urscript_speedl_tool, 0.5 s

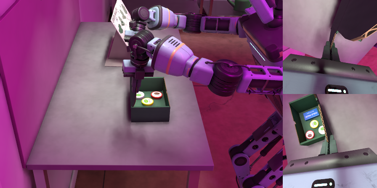R -25 727 1457, -13 76 -64, -99 -7 13, 3. L -12 700 1128, -10 99 10, 98 8 19, 3. Base. Camera 888, 1 54 84, 100 -2 0

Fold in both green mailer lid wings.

speedl(in_tool([0.015, -0.061, 0.013, -0.76, 0.00, 0.93]), a=5) # right
rq_move(255) # right
speedl(in_tool([0.018, 0.055, 0.002, 0.12, 0.00, -1.23]), a=5) # left
rq_move(254) # left
set_base([0.000, 0.000, 0.000])
